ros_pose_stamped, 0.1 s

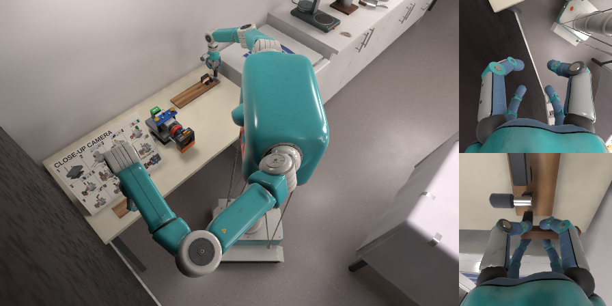R 244 -752 896, -3 2 -100, 0 -100 -2, 22, tips 0 -16 121, 18 0 123, 0 19 123, -19 0 122. L 442 300 1261, 0 0 -100, -29 -96 0, 53, tips 0 33 123, 33 0 123, 0 -33 123, -33 0 123. Base. Camera 213 676 2064, -4 -56 -83, -100 1 4
right_pose: {position: {x: 0.2439, y: -0.7525, z: 0.8961}, orientation: {x: -1.000, y: -0.002, z: 0.015, w: 0.009}}
right_gripper: {position: 0.0220}
right_thumb: {thumb_x: 0.0000, thumb_y: -0.0160, thumb_z: 0.1209}
right_index: {index_x: 0.0177, index_y: 0.0000, index_z: 0.1225}
right_middle: {middle_x: 0.0000, middle_y: 0.0194, middle_z: 0.1226}
right_ring: {ring_x: -0.0193, ring_y: 0.0000, ring_z: 0.1224}
left_pose: {position: {x: 0.4421, y: 0.2999, z: 1.2608}, orientation: {x: -0.989, y: 0.149, z: 0.002, w: 0.001}}
left_gripper: {position: 0.0531}
left_thumb: {thumb_x: 0.0000, thumb_y: 0.0331, thumb_z: 0.1229}
left_index: {index_x: 0.0327, index_y: 0.0000, index_z: 0.1228}
left_middle: {middle_x: 0.0000, middle_y: -0.0334, middle_z: 0.1232}
left_ring: {ring_x: -0.0330, ring_y: 0.0000, ring_z: 0.1228}
base: {forward: 0.0000, left: 0.0000, turn_left: 0.000}

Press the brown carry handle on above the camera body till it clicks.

right_pose: {position: {x: 0.2482, y: -0.7434, z: 0.9359}, orientation: {x: -1.000, y: -0.002, z: 0.014, w: 0.010}}
right_gripper: {position: 0.0070}
right_thumb: {thumb_x: 0.0000, thumb_y: 0.0180, thumb_z: 0.0919}
right_index: {index_x: -0.0268, index_y: 0.0000, index_z: 0.0707}
right_middle: {middle_x: 0.0000, middle_y: -0.0269, middle_z: 0.0693}
right_ring: {ring_x: 0.0268, ring_y: 0.0000, ring_z: 0.0714}
left_pose: {position: {x: 0.4418, y: 0.3002, z: 1.2608}, orientation: {x: -0.989, y: 0.149, z: 0.002, w: 0.001}}
left_gripper: {position: 0.0530}
left_index: {index_x: 0.0323, index_y: 0.0000, index_z: 0.1229}
left_middle: {middle_x: 0.0000, middle_y: -0.0333, middle_z: 0.1232}
left_ring: {ring_x: -0.0329, ring_y: 0.0000, ring_z: 0.1228}
base: {forward: -0.0002, left: 0.0000, turn_left: 0.000}
